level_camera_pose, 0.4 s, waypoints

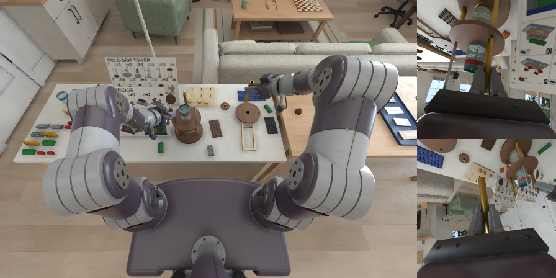R 177 531 522, -55 65 54, -71 -1 -71, 15. L -182 671 499, 38 64 66, -87 0 50, 15. Base. Head 0 62. Camera 1625, 0 88 47, 100 0 0
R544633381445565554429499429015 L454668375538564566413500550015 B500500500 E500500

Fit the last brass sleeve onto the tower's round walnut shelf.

R544632381446565554429500429009 L454671375538565566414500550009 E501497
